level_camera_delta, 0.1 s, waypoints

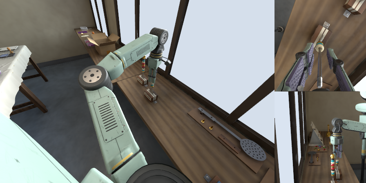R 102 379 534, 0 100 0, 50 0 87, 30. Base. Camera 1336, 0 68 73, 100 0 0

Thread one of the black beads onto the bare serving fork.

R500435499500500500500 B500500500
